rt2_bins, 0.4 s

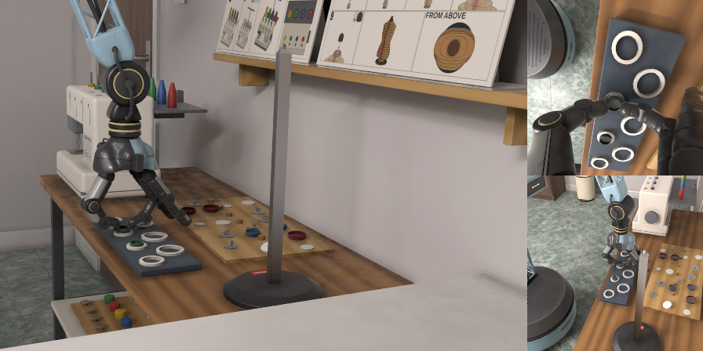R 671 40 29, -1 0 -100, 95 30 -1, 17, tips 0 -23 158, 30 117 163, 0 18 160, -30 117 163. Camera 507 -1286 418, 31 93 -21, 95 -31 4

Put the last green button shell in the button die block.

0 128 128 126 128 128 128 231 128 128 128 128 127 130 128 129 129 128 127 130
